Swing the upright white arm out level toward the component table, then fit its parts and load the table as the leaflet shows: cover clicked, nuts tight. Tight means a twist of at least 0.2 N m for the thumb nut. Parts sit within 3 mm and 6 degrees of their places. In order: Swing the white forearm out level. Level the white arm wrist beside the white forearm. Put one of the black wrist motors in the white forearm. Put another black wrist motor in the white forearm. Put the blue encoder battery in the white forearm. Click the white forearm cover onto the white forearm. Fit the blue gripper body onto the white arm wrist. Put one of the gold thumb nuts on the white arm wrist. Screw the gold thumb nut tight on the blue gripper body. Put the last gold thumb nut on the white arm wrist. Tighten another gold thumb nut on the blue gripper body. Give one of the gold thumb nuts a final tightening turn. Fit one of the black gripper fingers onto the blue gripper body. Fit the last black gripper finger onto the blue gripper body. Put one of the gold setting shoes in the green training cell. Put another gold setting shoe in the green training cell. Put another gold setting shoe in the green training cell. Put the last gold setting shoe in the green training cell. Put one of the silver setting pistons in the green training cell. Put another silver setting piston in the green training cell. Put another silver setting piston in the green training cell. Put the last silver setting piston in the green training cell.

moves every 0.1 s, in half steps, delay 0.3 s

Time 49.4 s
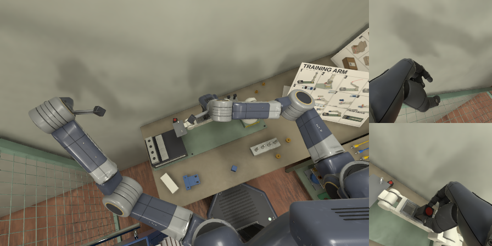C566 R502690340500600500466500594011t515528624i515563626m507545563r490542556l478542551e586662328 L383633311453587483534500406021t515479625i515428626m506456575r490460566l479461560e437644249

R503508499
R503508499
R503510499
R503510499
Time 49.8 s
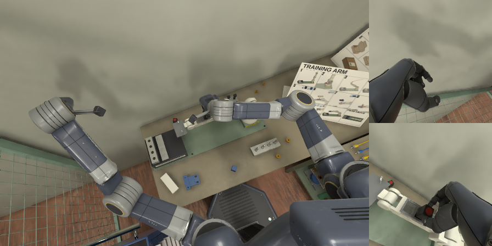C566 R502691341499600500466500594011t515528624i515563626m507545563r490542556l478542551e587663328 L383633311453587483534500406021t515479625i515428626m506456575r490460566l479461560e437644249

R503510499
R503508499
R503508499
R503508499
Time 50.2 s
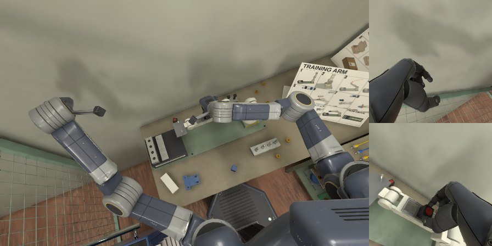C566 R502694341499600500466500594011t515527624i515563625m507545563r490542556l478542551e587665327 L383633311453587483534500406021t515479625i515428626m506456575r490460566l479461560e437644249

R503508499
R503508499
hold
R503502499
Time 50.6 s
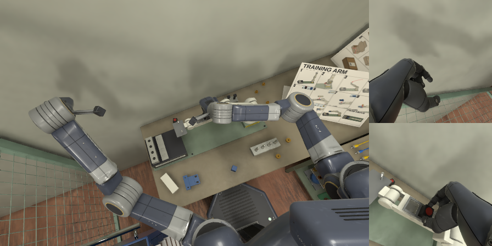C566 R502696341499600500466500594011t515527624i515563625m507545563r490542556l478542551e587666327 L383633311453587483534500406021t515479625i515428626m506456575r490460566l479461560e437644249

hold
Rt501518495i503484495r500501499
hold
Rt500509498i501492498
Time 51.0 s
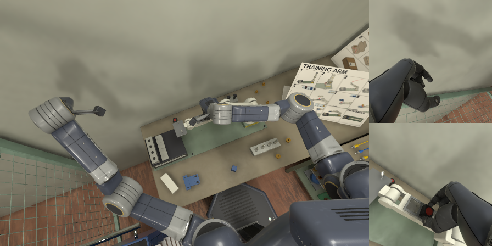C566 R502697341499600500466500594011t515527624i515563625m507545563r490542556l478542551e587667327 L383633311453587483534500406021t515479625i515428626m506456575r490460566l479461560e437644249

Rt500499500i499500500r500499501
Rt500498500i499501500
Rt500498500i500502500
Rt500497500i500504500
Rt500495500i500507500m500500502r500499502l500499501
Rm500497504r500498503l501497503
R503498497t500499500m500500506r500499506l500499504
Rm500500506r500500504l500499503
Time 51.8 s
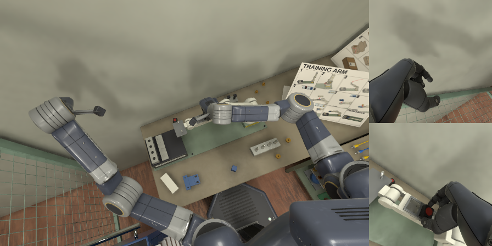C566 R502697341499600500466500594019t515523624i515568626m507545563r490541557l478542551e587667327 L383633311453587483534500406021t515479625i515428626m506456575r490460566l479461560e437644249

Rm499500506r500500503l500501504
R503494499m499500505r500500502l501499504 L511502496
R503484499m500500502r500500502e501488503 L520510489501504498500
R503468497m500500502r500500502l501499502e498478504 L537524481502510495500
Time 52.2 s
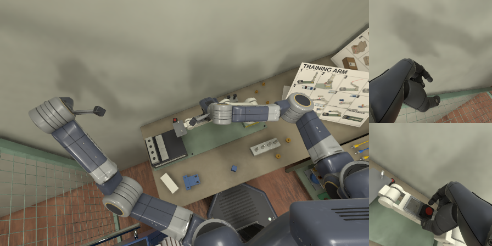C566 R502697341499600500466500594021t515521624i515572626m507544570r490540562l478540555e587667327 L383633311453587483534500406021t515479625i515428626m506456575r490460566l479461560e437644249

R503450497m500500501r500500502l500500501e490470502 L553536473503516493500
R503446497 L559542471501524492500
R503454499 L551540474501530494500
R503472499 L539534482500532496500
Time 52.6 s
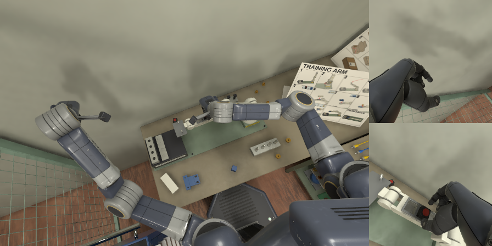C566 R502691341499600500466500594021t515521624i515572626m506543574r490540565l479539559e587662328 L390638308455588488527500404021t515479625i515428626m506456575r490460566l479461560e435652245

R502488501 L528526491499536497500
L521522492500538500500
L518522493500538500500
L519522491500536500500
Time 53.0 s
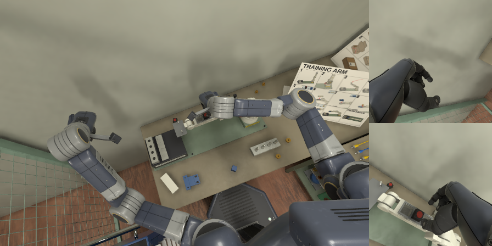C566 R502684341499600500466500594021t515521624i515572626m506543574r490540566l479539559e586659328 L399646304455589499503500400021t515479625i515428626m506456575r490460566l479461560e434663241

L519520491500536500500
L531520490499528497500e498516484
L547522488498516490500e495512472
L568522484495502482500e494510464
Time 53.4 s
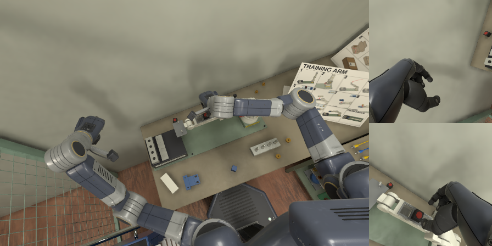C566 R502684341499600500466500594021t515521624i515572626m506543574r490540566l479539559e586659328 L402650303456589510479500402021t515479625i515428626m506456575r490460566l479461560e434667240

L587522482493490475500e493506457
L597524479492482473500e492498455
L599526478493478471500e493496456
L591532477493476471500e494494445
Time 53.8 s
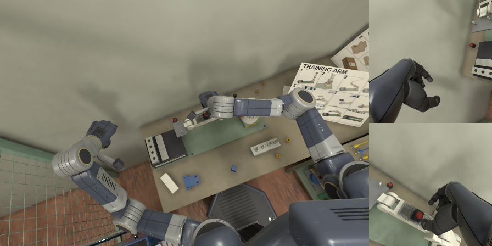C566 R502685341499600500466500594021t515521624i515572626m506543574r490540566l479539559e586659328 L416656300467594510472500404021t515479625i515428626m506456575r490460566l479461560e433671231

L579542474497472472500e497498433
L568548471498470475500e501506433
R503498497 L558554469499472478500e508524447
L546548475501476483500e512534464
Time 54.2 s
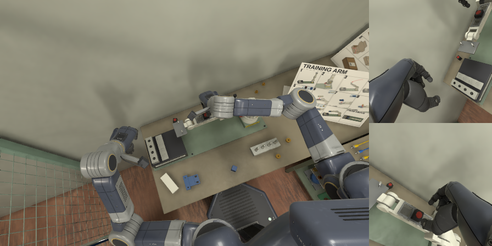C566 R502684341499600500466500594021t515521624i515572626m506543574r490540566l479539559e586659328 L434663296483599502486500401021t515479625i515428626m506456575r490460566l479461560e432670223

L532534481501482487500
L519518491500490491500
L509506495
hold
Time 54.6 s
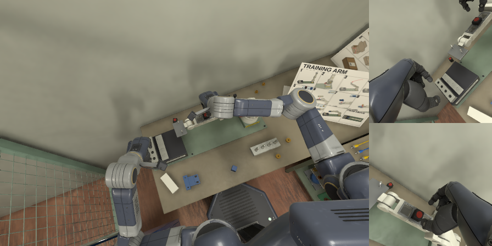C566 R502684341499600500466500594021t515521624i515572626m506543574r490540566l479539559e586659328 L446674290499600500508500400021t515479625i515428626m506456575r490460566l479461560e434676209

hold
hold
B503498500
B513492500
B526483500
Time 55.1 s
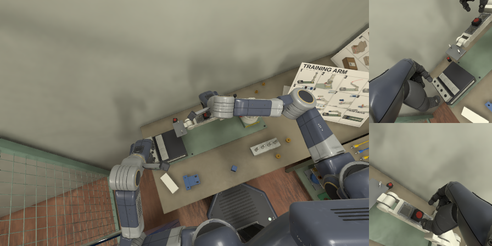C566 R502684341499600500466500594021t515521624i515572626m506543574r490540566l479539559e586659328 L447675289500600500509500400021t515479625i515428626m506456575r490460566l479461560e434677209

B537476499
L507500514499500502500 B541474499
L505500509 B538476499
B529481500
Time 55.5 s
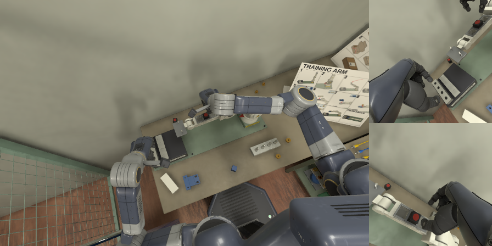C566 R503684345499600500466499594021t515521624i515572626m506543574r490540566l479539559e587659334 L448675294501600501509500400021t515479625i515428626m506456575r490460566l479461560e436677216

B516489500
hold
hold
hold
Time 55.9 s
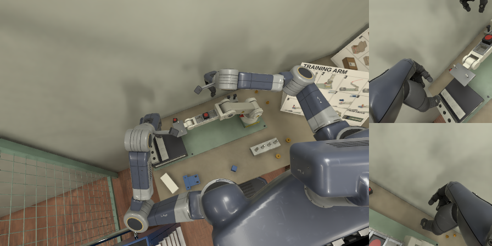C566 R509685369499600499466501594021t515521624i515572626m506543574r490540566l479539559e592659354 L453676318500600499509499400021t515479625i515428626m506456575r490460566l479461560e440677236

hold
hold
hold
hold
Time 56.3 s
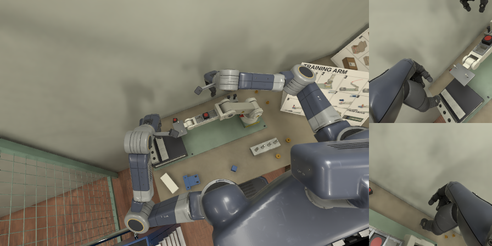C566 R508684366499600500466499594021t515521624i515572626m506543574r490540566l479539559e592659354 L453675314500600501509501400021t515479625i515428626m506456575r490460566l479461560e440677235

hold
hold
hold
R516498503 L503508508499504502500t500501500i500499500
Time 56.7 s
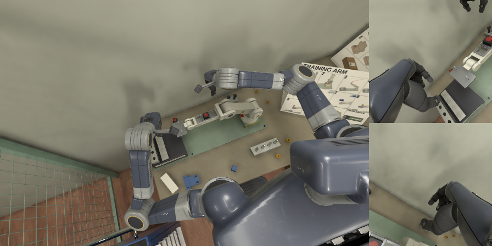C566 R509685368499600499466500594021t515521624i515572626m506543574r490540566l479539559e592659354 L453675316500600500509500400021t515479625i515428626m506456575r490460566l479461560e440677236

R535496505 L502518514499510502500
R561492505 L503534523500520504500
R581490505 L503548532501528507500
R593490506e578506506 L501558538501532507500
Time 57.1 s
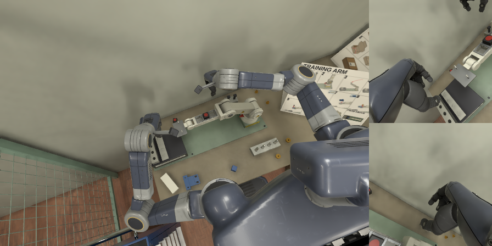C566 R509684367499600500466500594021t515521624i515572626m506543574r490540566l479539559e593659354 L453676316500600500508500400022t515479625i515428626m506456575r490460566l479461560e440678236

R600490507e587508501 L500562539501534507500
R602488508e588510495 L500562539501534507500
R602490508e588512489 L500562539503534508500
R602490508499500497500e597500484 L500560539503534508500
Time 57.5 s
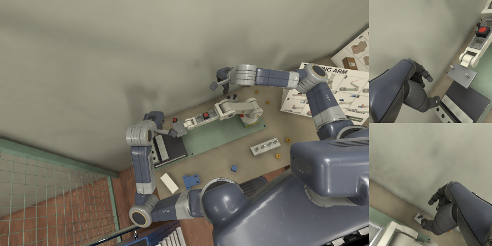C566 R528682369499600500466500594021t515521624i515572626m506543574r490540566l479539559e612662356 L452688324495600500485500401023t515479625i515427626m506456575r490460566l479461560e443686240

R602490508e600490476 L499558537504534506500
R601490510e593496469 L499558537504534506500
R599490509e587510462 L499558537504534506500
R595490507e580518459 L500556535504534506500
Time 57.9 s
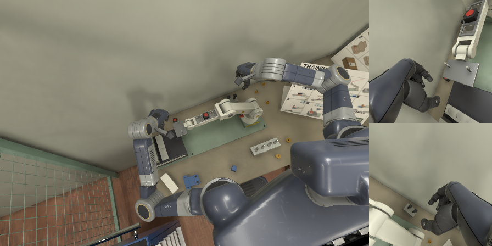C566 R547681371499600500466500594021t515521624i515572626m506543574r490540566l479539559e627663354 L452700332491600503463500407023t515479625i515427626m506456575r490460566l479461560e445690243

R589490507e569520458 L503556534505534504500
R567492506501500498500e545512467 L503554534503534503500
R542496503e529508478 L501554531503536503500
R520498500 L502554529505536504500
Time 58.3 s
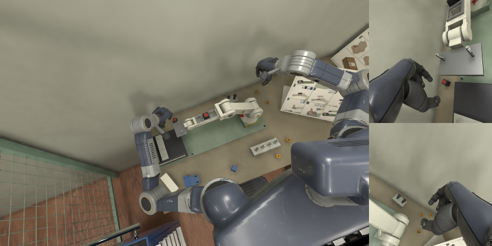C566 R568679373499600500466500594021t515521624i515572626m506543574r490540566l479539559e647664346 L451713341488599508440500420023t515479625i515427626m506456575r490460566l479461560e447693248

L502554529505534502500
L502554529505534502500
L504556530505534502500
L504558530505534502500
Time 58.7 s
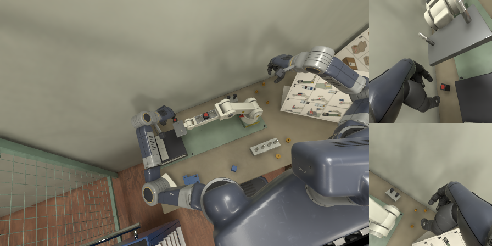C566 R579678374500600500466500594021t515521624i515572626m506543574r490540566l479539559e655667340 L452727349489598514419500441023t515479625i515427626m506456575r490460566l479461560e449694258

L504560530507534503500
L504558530507534503500
L503552528505530502500
L502538521505522502500
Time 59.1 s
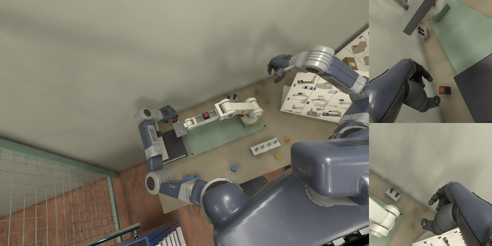C566 R578678374500600500466500594021t515521624i515572626m506543574r490540566l479539559e655666340 L452740357493598520407500464023t515479625i515427626m506456575r490460566l479461560e452694269

L501524512504514502500
L501512503502508501500
hold
L501498498
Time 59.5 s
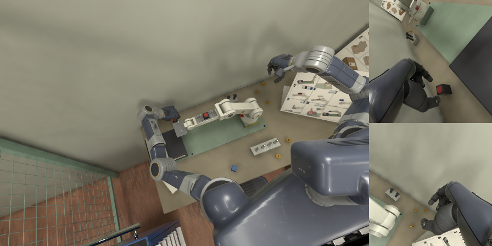C566 R578678375500600500466500594021t515521624i515572626m506543574r490540566l479539559e655666340 L453750363496597525401500483023t515479625i515427626m506456575r490460566l479461560e456692279

hold
hold
hold
R499500497
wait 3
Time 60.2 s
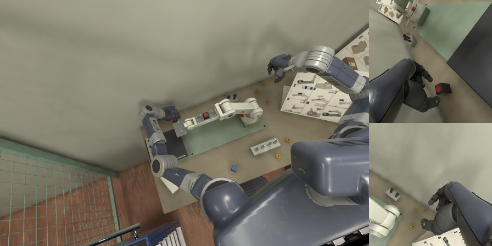C566 R579678374500600500466500594021t515521624i515572626m506543574r490540566l479539559e655666340 L453751363496597525401500485023t515479625i515427626m506456575r490460566l479461560e456692280

L502506501500498500500
L503514503500496500500
L504524502
L502528501
L503524499500498500500
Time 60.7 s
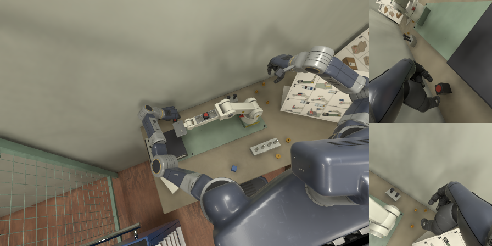C566 R578678374500600500466500594021t515521624i515572626m506543574r490540566l479539559e654666340 L453752364496597525401500484023t515479625i515427626m506456575r490460566l479461560e457692281

L501516498
hold
hold
hold
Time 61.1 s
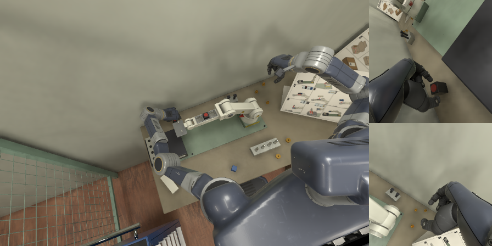C566 R578678374500600500466500594021t515521624i515572626m506543574r490540566l479539559e654666340 L453758364496597525402500482023t515479625i515427626m506456575r490460566l479461560e458693282

L502498496t500494500i500506500
hold
Lt500494500i500506500
Lt500495500i500506500
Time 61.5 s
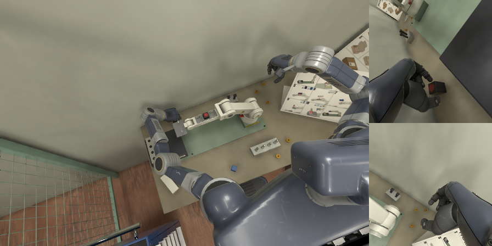C566 R578678374500600500466500594021t515521624i515572626m506543574r490540566l479539559e654666340 L453758364496597525402500482021t515478625i515429626m506456575r490460566l479461560e459693282

Lt500495500i500507500
Lt500496499i500505499l500500499
Lt501489497i501511496m500500497r500500497l500500498
Lt502483495i503517494l501500497
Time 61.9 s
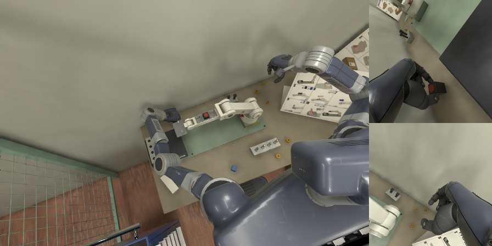C566 R578678374500600500466500594021t515521624i515572626m506543574r490540566l479539559e654666340 L453758364496597525402500482013t515473625i515434626m506456575r490460566l479461560e458693282

Lt502482494i503517494m500500497r500500497
Lt501481494i503518494m500500497r500500497l501499497
Lm500500497r500500497
Lm500500497r500500497l500500498
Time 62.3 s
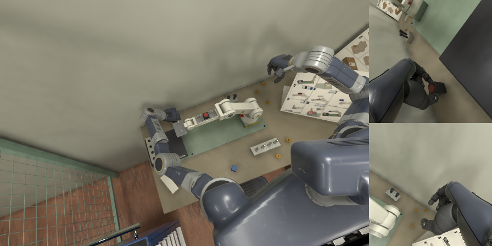C566 R578678374500600500466500594021t515521624i515572626m506543574r490540566l479539559e654667340 L453759364496597525402500482011t515472624i516436626m506456572r490460563l479461557e458693282

Lt501482495m500500497r500500497l500500498
L501492498e496492498
L503480497500498500500m500500497r500499497l500499498e491492491
L505458493500490500500
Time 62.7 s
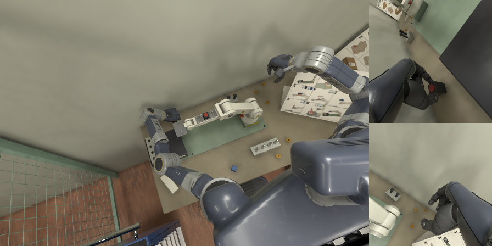C566 R578678374500600500466500594021t515521624i515572626m506543574r490540566l479539559e654666340 L453759364496597525402500482011t515471624i516436626m506456568r490460560l479460555e458693282

L510434487497482501500m500500497l500499498
L515412480494474499500
L519398478493468497500m500499498r500499499l500499499e473494453
L521394477493466495500e473488457
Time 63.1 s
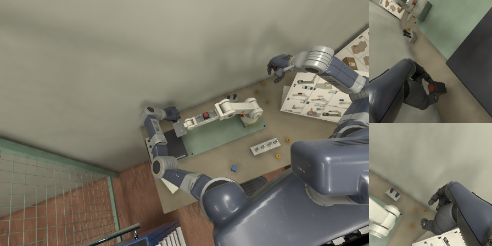C566 R578678374500600500466500594021t515521624i515572626m506543574r490540566l479539559e654666340 L454752363494597524403500477011t515472624i516436626m506456565r490459557l478459552e456693279

L521392477495464496500e476482465
L521392477493464495500r499498499
L520394474493464495500
L525396469493464495500
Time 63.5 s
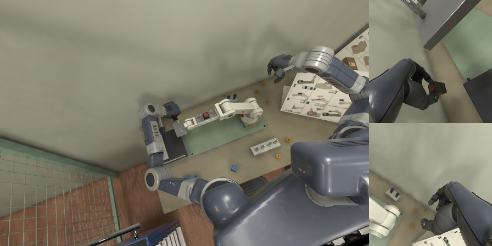C566 R578678374500600500466500594021t515521624i515572626m506543574r490540566l479539559e654666340 L458728358490598517412500452011t515472624i516436626m506455563r490458556l478458551e449692265

L526398466495464496500e478468481
L528400462495464496500e477462483
L529402458495464496500e481460489
L529404458496464494500e482456492
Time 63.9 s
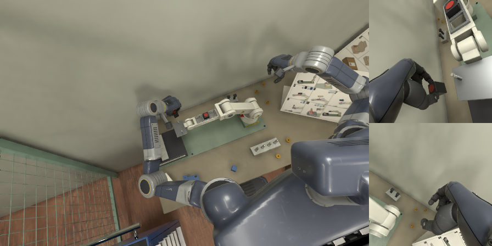C566 R578678374500600500466500594021t515521624i515572626m506543574r490540566l479539559e654667340 L463705352489599511429500430011t515472624i516436626m506455563r490457556l478458551e445686261

L529406458498464495500
L531416455497464497500
L535430450498464499500
L536446448500464500500
